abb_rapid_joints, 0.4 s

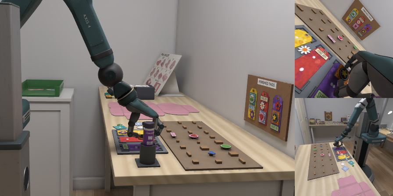R joints 92 25 131 -13 -3, 58 -470 30, -3 0 -100, 1 -100 0, 25, tips 16 19 106, 16 75 108, 6 44 67. Torso joints 595. Base. Camera -957 -301 343, 97 -16 -17, -16 -99 4
MoveAbsJ [91.9,24.6,131.1,-12.9,-3.1], vmax, fine, tool0;
g_MoveTo 25.0;
Set_thumb [16.4,19.2,106.4];
Set_index [16.2,74.7,107.8];
Set_middle [6.5,43.8,66.8];
Set_torso [595.1];
Set_base [0.0,0.0,0.0];

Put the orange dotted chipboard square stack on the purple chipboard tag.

MoveAbsJ [91.5,22.1,136.3,-15.7,-2.7], vmax, fine, tool0;
g_MoveTo 22.0;
Set_thumb [16.4,20.9,105.6];
Set_index [16.2,72.9,106.8];
Set_middle [6.5,43.8,66.7];
Set_base [0.1,0.0,0.0];
